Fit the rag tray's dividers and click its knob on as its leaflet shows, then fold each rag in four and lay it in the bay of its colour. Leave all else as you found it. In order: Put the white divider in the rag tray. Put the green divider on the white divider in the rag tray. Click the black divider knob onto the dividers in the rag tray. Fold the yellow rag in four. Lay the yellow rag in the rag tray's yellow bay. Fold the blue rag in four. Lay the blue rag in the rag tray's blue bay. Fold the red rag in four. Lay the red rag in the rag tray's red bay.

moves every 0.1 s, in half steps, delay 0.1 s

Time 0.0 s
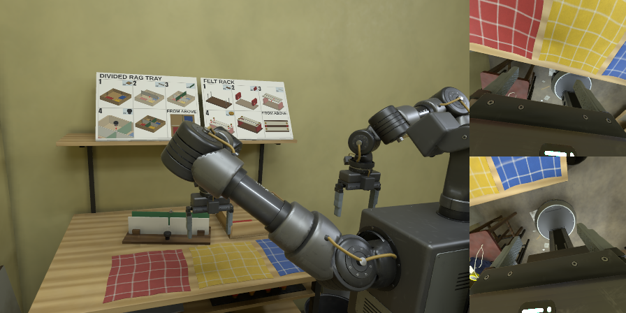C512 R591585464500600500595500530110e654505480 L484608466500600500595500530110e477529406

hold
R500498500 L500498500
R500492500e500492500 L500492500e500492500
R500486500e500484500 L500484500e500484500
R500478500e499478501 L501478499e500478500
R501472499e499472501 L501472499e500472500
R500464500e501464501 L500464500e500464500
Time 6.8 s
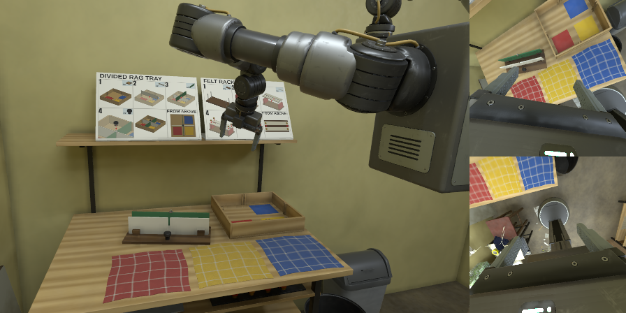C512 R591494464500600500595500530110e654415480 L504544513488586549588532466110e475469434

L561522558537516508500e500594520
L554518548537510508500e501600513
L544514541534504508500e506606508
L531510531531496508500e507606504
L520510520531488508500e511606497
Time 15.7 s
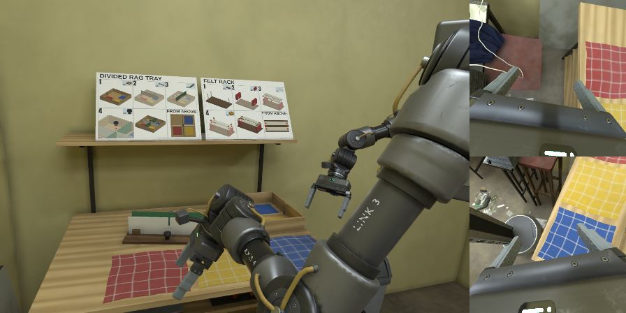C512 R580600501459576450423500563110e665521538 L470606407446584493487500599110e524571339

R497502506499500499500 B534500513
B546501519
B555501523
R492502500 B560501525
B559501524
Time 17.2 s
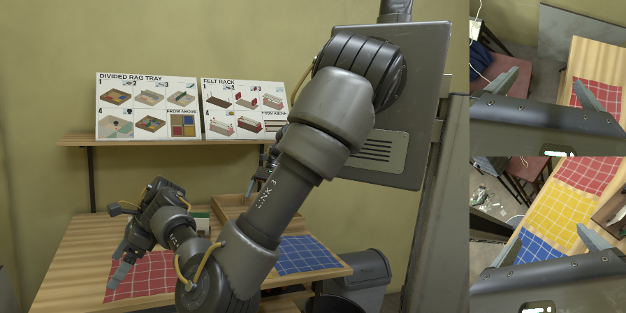C512 R528599520466576445415500553110e607521568 L431605411447584486473500596110e494571351

hold
hold
B502500501
B511500505
B526500513
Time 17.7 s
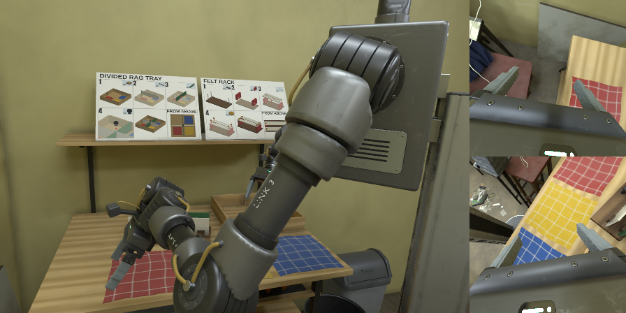C512 R527599520466576445415500552110e606521568 L430605411447584486473500596110e493571351

B540501520
B547501523
R490504501 B547501522
B538501517
B521500510
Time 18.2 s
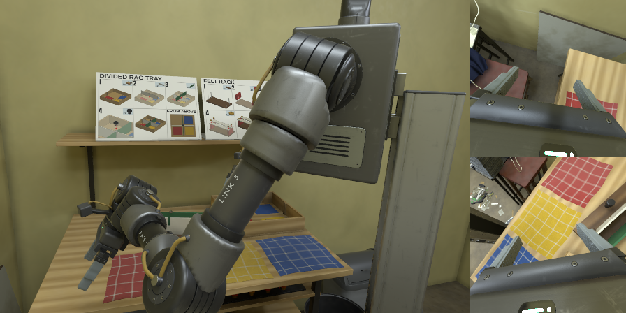C512 R502600525470576443412500547110e579521578 L412606411449584482467500594110e480571355

B506500500
B500500492
B500500484
B501500477
R492504506 L492506506 B502500469
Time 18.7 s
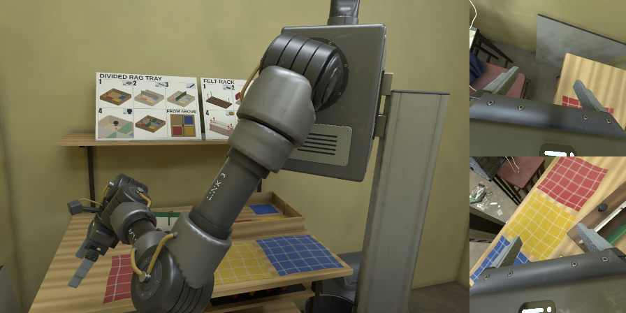C512 R499599527469576443412500547110e574521580 L409605413448584483467499594110e475571357

B503500461
R504500501 L501498501 B504500454
B503500447
L504496501 B503500441
B504500436
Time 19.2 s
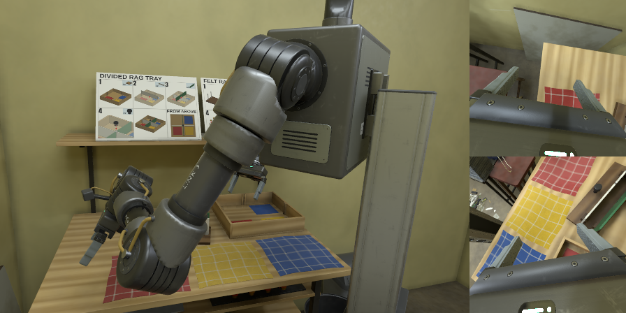C512 R513600537462576448420500560110e596521578 L407606438446584490482500598110e465571372

R499500501 B505500431
B506500426
B506500423
L503498500 B506500418
B505500416
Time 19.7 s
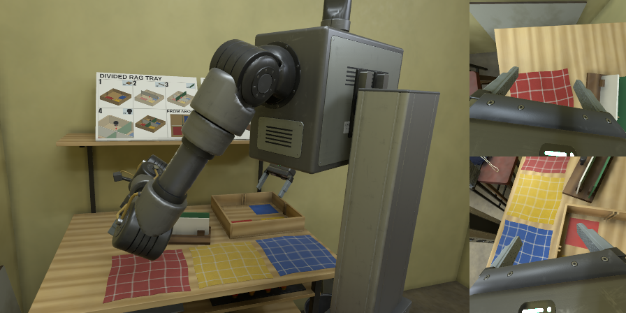C512 R541600549450576459437500578110e632520567 L413606479446584504507500600110e453571401

B506500416
B506500415
B506500413
B506500414
B506500415
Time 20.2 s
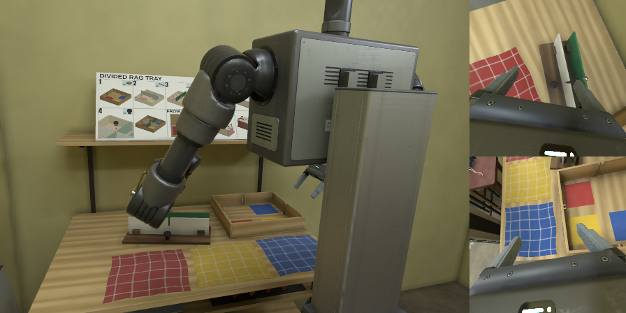C512 R578600552440576477465500594110e670520541 L435606525450584521538500593110e449571439

B506500417
B506500418
B506500422
B505500427
B505500431
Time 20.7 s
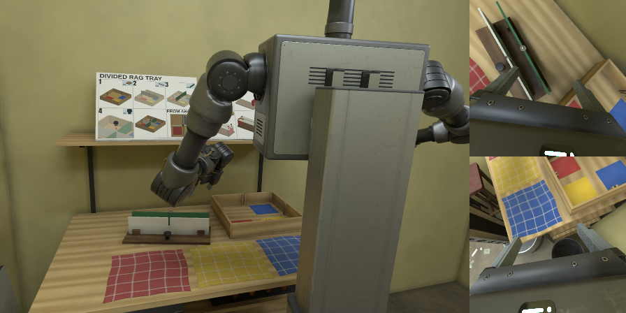C512 R613600544435576496494500600110e698520506 L469606561458584535563500577110e456571475

L499500499 B505500437
B504500443
B504500449
B504500455
B503500462
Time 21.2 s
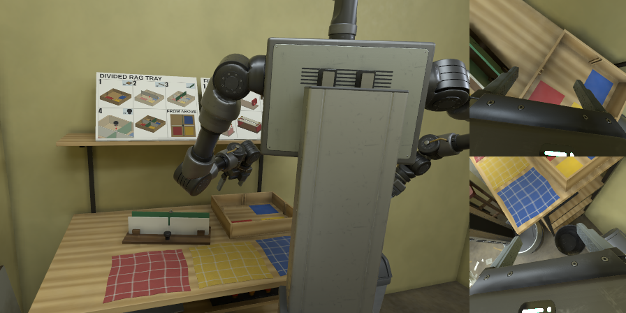C512 R636600531436576511517500599110e711520476 L500606581467584543579500561110e468571499

R499500501 L497500500 B502500470
B502500478
R497498500 B501500485
R496498501 L497500500
hold
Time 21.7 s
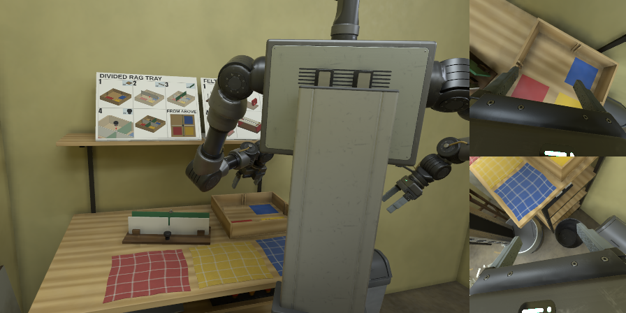C512 R646600524438576517527500596110e714521461 L515606587471584547585500552110e475571510

R499500501
hold
hold
hold
L458508477499486496460
